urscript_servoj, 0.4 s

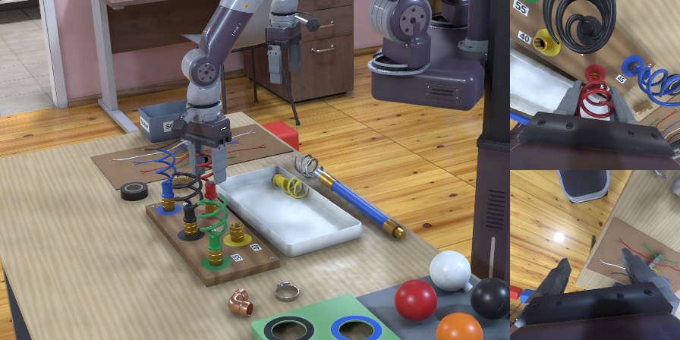R joints -31 30 21 93 0 36 31, 414 27 177, 0 0 -100, 0 100 0, 94. L joints 49 30 44 69 0 37 -151, 348 513 111, 0 -1 -100, 98 -21 0, 49. Torso joints 764. Camera -514 1854 803, 45 -80 -40, -88 -47 -4
servoj([-0.5471, 0.5157, 0.3643, 1.6267, -0.0007, 0.6351, 0.5471]) # right
rq_move(0) # right
servoj([0.8472, 0.5286, 0.7741, 1.1974, 0.0025, 0.6458, -2.6356]) # left
rq_move(121) # left
set_torso([0.764])

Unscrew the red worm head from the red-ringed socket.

servoj([0.8488, 0.5291, 0.7653, 1.2096, 0.0014, 0.6406, -1.6460]) # left
rq_move(140) # left
